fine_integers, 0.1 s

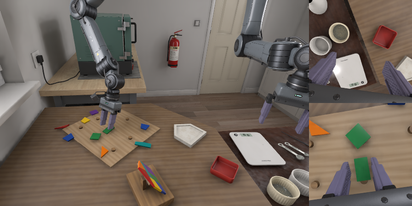R 254 -358 51, 30 -17 -94, -49 -87 0, 42. L 418 278 240, 3 -6 -100, -31 -95 5, 94. Base. Camera 920 -83 555, -87 -7 -48, -10 99 4
25365,-35781,5056,29121,-7688,5185,4211,41826,27779,23957,30460,-4772,661,9400,0,0,0

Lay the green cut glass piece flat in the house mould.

25365,-35781,3855,29122,-7679,5197,4211,41831,27782,23964,30459,-4772,662,9400,1,12,2
